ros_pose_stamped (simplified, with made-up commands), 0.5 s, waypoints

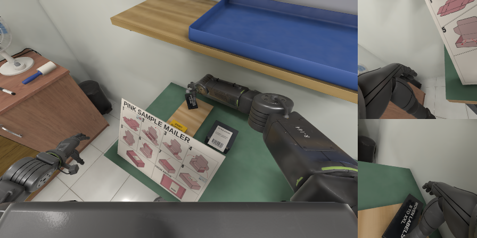R 682 -71 841, -2 12 -99, 98 17 0, 81, tips 12 -31 90, 17 109 91, 3 109 92, -11 108 90, -25 101 74. L 328 382 906, 17 2 -99, -98 -8 -17, 81, tips 13 11 103, 18 -89 104, 3 -90 105, -10 -90 102, -23 -86 87. Base. Head 0 56. Camera 124 2 1438, 56 0 -83, 0 -100 0
right_pose: {position: {x: 0.6821, y: -0.0709, z: 0.8406}, orientation: {x: -0.642, y: -0.765, z: -0.040, w: 0.047}}
right_gripper: {position: 0.0806}
right_thumb: {thumb_x: 0.0120, thumb_y: -0.0306, thumb_z: 0.0897}
right_index: {index_x: 0.0173, index_y: 0.1087, index_z: 0.0913}
right_middle: {middle_x: 0.0029, middle_y: 0.1088, middle_z: 0.0920}
right_ring: {ring_x: -0.0106, ring_y: 0.1082, ring_z: 0.0900}
right_little: {little_x: -0.0247, little_y: 0.1014, little_z: 0.0744}
left_pose: {position: {x: 0.3284, y: 0.3815, z: 0.9059}, orientation: {x: -0.734, y: 0.674, z: -0.056, w: 0.062}}
left_gripper: {position: 0.0806}
left_thumb: {thumb_x: 0.0128, thumb_y: 0.0108, thumb_z: 0.1031}
left_index: {index_x: 0.0176, index_y: -0.0892, index_z: 0.1039}
left_middle: {middle_x: 0.0030, middle_y: -0.0900, middle_z: 0.1050}
left_ring: {ring_x: -0.0105, ring_y: -0.0901, ring_z: 0.1020}
left_little: {little_x: -0.0228, little_y: -0.0856, little_z: 0.0869}
base: {forward: 0.0000, left: 0.0000, turn_left: 0.000}
head: {pan: 0.001, tilt: 0.980}

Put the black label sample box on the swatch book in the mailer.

right_pose: {position: {x: 0.6824, y: -0.0711, z: 0.8167}, orientation: {x: -0.646, y: -0.763, z: -0.016, w: 0.021}}
right_thumb: {thumb_x: 0.0130, thumb_y: -0.0316, thumb_z: 0.0887}
right_index: {index_x: 0.0173, index_y: 0.1097, index_z: 0.0896}
right_middle: {middle_x: 0.0029, middle_y: 0.1103, middle_z: 0.0904}
right_ring: {ring_x: -0.0105, ring_y: 0.1111, ring_z: 0.0875}
right_little: {little_x: -0.0259, little_y: 0.1050, little_z: 0.0697}
left_thumb: {thumb_x: 0.0129, thumb_y: 0.0110, thumb_z: 0.1030}
left_index: {index_x: 0.0175, index_y: -0.0888, index_z: 0.1044}
left_middle: {middle_x: 0.0030, middle_y: -0.0901, middle_z: 0.1050}
left_little: {little_x: -0.0234, little_y: -0.0878, little_z: 0.0857}
base: {forward: -0.0002, left: -0.0001, turn_left: 0.000}
